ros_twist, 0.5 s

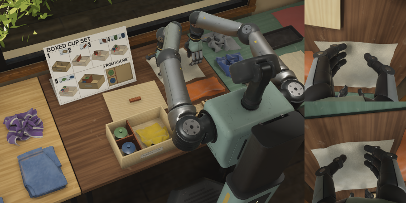R 683 -162 39, -3 0 -100, -100 0 3, 45, tips 0 -32 145, 23 30 147, 0 30 147, -23 30 147. L 679 30 44, -1 -1 -100, 100 0 -1, 45, tips 0 32 145, 23 -30 147, 0 -31 147, -23 -30 147. Base. Camera -566 753 1554, 55 -30 -78, -42 -91 5

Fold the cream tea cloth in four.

right_twist: {linear: {x: 0.004, y: 0.002, z: -0.015}, angular: {x: 0.00, y: 0.01, z: 0.06}}
right_gripper: {position: 0.045}
right_thumb: {thumb_x: 0.000, thumb_y: 0.000, thumb_z: 0.000}
right_index: {index_x: 0.000, index_y: 0.000, index_z: 0.000}
right_middle: {middle_x: 0.000, middle_y: 0.000, middle_z: 0.000}
right_ring: {ring_x: 0.000, ring_y: 0.000, ring_z: 0.000}
left_twist: {linear: {x: 0.000, y: -0.005, z: -0.015}, angular: {x: 0.00, y: 0.01, z: 0.05}}
left_gripper: {position: 0.045}
left_thumb: {thumb_x: 0.000, thumb_y: 0.000, thumb_z: 0.000}
left_index: {index_x: 0.000, index_y: 0.000, index_z: 0.000}
left_middle: {middle_x: 0.000, middle_y: 0.000, middle_z: 0.000}
left_ring: {ring_x: 0.000, ring_y: 0.000, ring_z: 0.000}
cmd_vel: {linear: {x: 0.000, y: 0.000}, angular: {z: 0.000}}
